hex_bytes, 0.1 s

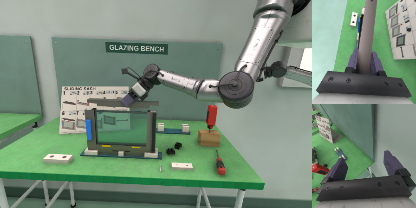R 579 89 1064, -76 34 55, 59 0 81, 94. L -127 186 714, -71 70 2, 2 0 100, 30. Base. Camera 455, 1 26 96, 100 -4 0

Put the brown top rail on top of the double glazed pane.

8008008008008008000008057DF821800800800FFF800800800
